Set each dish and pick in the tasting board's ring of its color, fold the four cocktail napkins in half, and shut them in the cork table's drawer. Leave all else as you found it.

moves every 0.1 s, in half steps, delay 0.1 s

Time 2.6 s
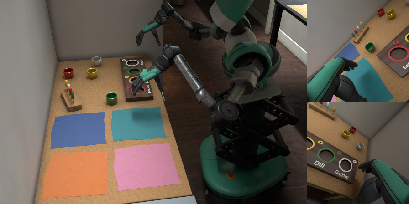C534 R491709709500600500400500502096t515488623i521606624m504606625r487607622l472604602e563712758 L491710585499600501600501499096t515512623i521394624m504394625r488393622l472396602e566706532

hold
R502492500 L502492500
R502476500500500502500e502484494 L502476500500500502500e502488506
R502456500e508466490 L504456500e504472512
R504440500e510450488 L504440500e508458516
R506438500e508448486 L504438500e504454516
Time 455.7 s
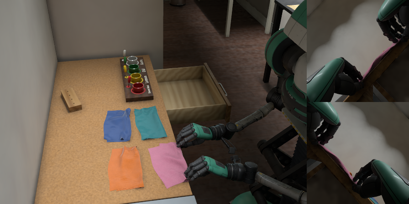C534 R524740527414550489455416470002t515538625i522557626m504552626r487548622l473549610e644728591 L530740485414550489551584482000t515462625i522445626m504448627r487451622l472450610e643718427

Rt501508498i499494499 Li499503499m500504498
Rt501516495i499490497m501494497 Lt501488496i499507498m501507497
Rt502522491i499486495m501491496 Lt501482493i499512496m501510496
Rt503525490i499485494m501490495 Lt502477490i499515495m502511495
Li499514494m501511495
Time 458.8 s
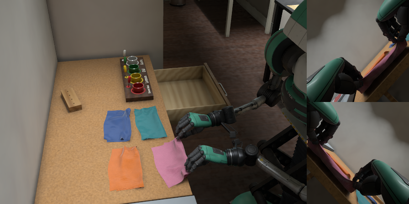C534 R523728527426567491439428468000t516544624i522556627m503550626r487547622l473549610e633726599 L529728485426567490567572485000t516458624i522445626m504450627r487453621l472451610e640715422

R492466499503500478500 L492466501503500480500
R492464499503500478500 L492466501503500480500e461480489
R490466499503500480500 L492466499503500480500t500490497e461480491
R490466499503500480500 L492468499503500480500
R490470501503500480500 L492470501503502480500
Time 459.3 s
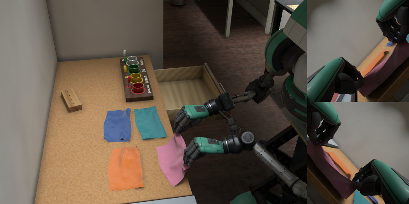C534 R522720527439579492427440466000t516544624i522556627m503550626r487547622l473549610e620723602 L527720485439579492579560486000t516458624i522445626m504450627r487453621l472451610e631711420

R490468501503500480500 L490468501503502480500
R490468499503500480500 L490468499503500480500
R488466498503500480500 L490468499503500478500
R490468499503500480500 L490470499503500478500
R490470501503500480500 L490470501503500480500
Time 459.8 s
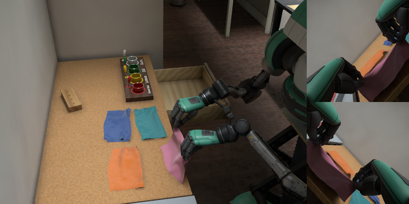C534 R520713526454588494418455465000t516544624i522556627m503550626r487547622l473549610e607721598 L525713485454589494588545487000t516458625i522445626m504450627r487453621l472451610e621708421

R494472503503500480500 L494472503503500480500
R497474506503500480500 L499476506503500480500
R505478511502500484500 L507478511502500484500
R512482518502500488500 L512482518501500490500
R519490523501500492500 L519488523501500492500
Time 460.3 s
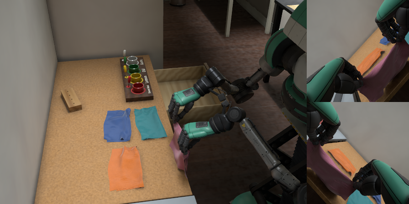C534 R519706528469595496412470464000t516544624i522556627m503550626r487547622l473549610e597718593 L525707486469595496595530488000t516457625i522445626m504450627r487453621l472451610e612705425

R523496525501500494500 L523496525501500494500
R525500523501500494500 L525498523501500494500
R523502521 L523498521
R520502519501500496500 L520500519501500496500
R516502516501500496500 L516502516499500496500
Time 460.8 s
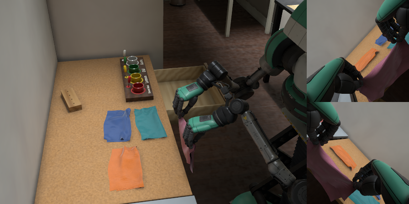C534 R525705533474597496410475464000t516544624i522556627m503550626r487547622l473549610e599718597 L531705492474597497596525488000t516457625i522445626m504450627r487453621l472451610e609706428

R511500511 L513500512
R507500509 L507498507500500498500
hold
hold
L500500500
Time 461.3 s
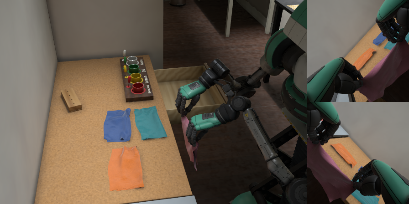C534 R527706536476597497410476463000t516544624i522556627m503550626r487547622l473549610e601718599 L533705494476597497597523488000t516457625i522445626m504450627r487453621l472451610e608706430

hold
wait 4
B500499500
B498496500
B496490500
B494484500
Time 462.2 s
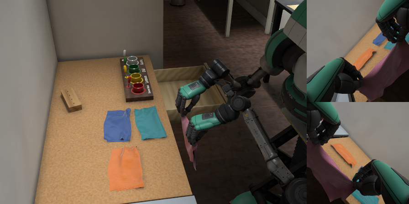C534 R527706536476597497410476463000t516544624i522556627m503550626r487547622l473549610e601718599 L533705494477597497597523488000t516457625i522445626m504450627r487453621l472451610e608706430

R503498504500500500500 B492479500
R501500504 B490474500
B488469500
B486465500
B484461500
